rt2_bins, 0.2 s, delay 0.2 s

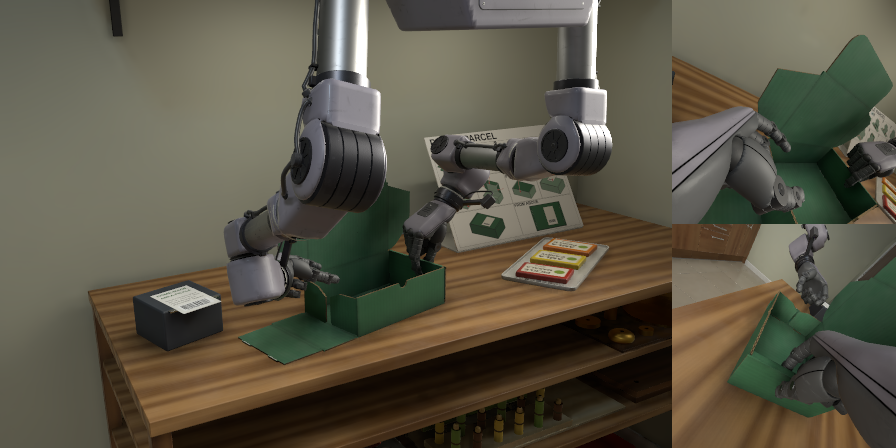R 267 -112 56, 2 6 -100, 4 100 6, 0, tips 15 49 124, 22 68 125, 5 45 62, -12 43 56, -28 40 51. L 248 146 105, 0 -93 -37, -100 -2 3, 29, tips 15 -16 125, 23 -77 126, 5 -43 74, -11 -40 66, -27 -38 60. Base. Camera -748 745 525, 81 -52 -27, -54 -84 -3

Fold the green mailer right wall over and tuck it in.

0 128 128 129 128 127 127 255 128 127 128 128 129 128 128 128 128 128 128 128 128 128 128 126 136 132 146 119 108 178 128 128 128 128 128 128 128 128 128 128 128 128 128 128 128 128 128 128
